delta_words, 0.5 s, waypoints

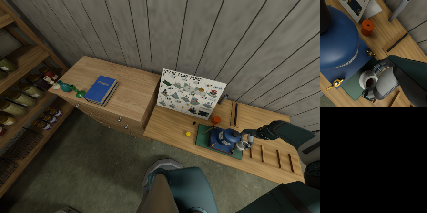R 523 705 109, -13 80 -58, 19 60 78, 58, tips 14 10 124, 24 83 126, 6 83 125. Base. Head 83 62. Camera 1635, 0 88 47, 100 0 0

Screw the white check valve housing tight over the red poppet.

R right 5 down 1 near 5 cw 55 tipleft 1 close 15t503527496i499487499m500485497
